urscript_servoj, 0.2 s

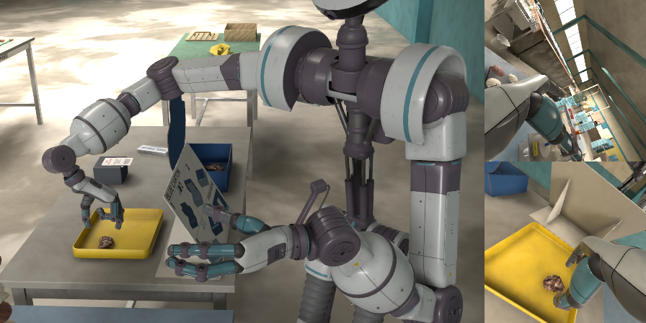R joints 15 80 -28 86 104 -92 -137, 373 -648 82, 4 -5 -100, -70 72 -6, 47, tips 22 12 154, 22 104 155, 9 54 93. L joints 17 13 -3 130 38 -46 84, 633 90 452, 41 -91 11, -91 -40 8, 119, tips 21 13 152, 30 -130 154, 6 -130 154. Torso joints 564. Base. Camera 1191 737 942, -67 -64 -39, -69 73 -1
servoj([0.2570, 1.3943, -0.4954, 1.5090, 1.8210, -1.6117, -2.3897]) # right
rq_move(155) # right
set_thumb([0.022, 0.012, 0.154]) # right
set_index([0.022, 0.104, 0.155]) # right
set_middle([0.009, 0.054, 0.093]) # right
servoj([0.2943, 0.2190, -0.0494, 2.2612, 0.6710, -0.8055, 1.4688]) # left
rq_move(0) # left
set_thumb([0.021, 0.013, 0.152]) # left
set_index([0.030, -0.130, 0.154]) # left
set_middle([0.006, -0.130, 0.154]) # left
set_torso([0.564])
set_base([0.000, 0.000, 0.0000])

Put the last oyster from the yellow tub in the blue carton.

servoj([0.2632, 1.3404, -0.5080, 1.4641, 1.7793, -1.6002, -2.3982]) # right
set_thumb([0.022, 0.011, 0.154]) # right
set_base([0.000, 0.000, -0.0002])
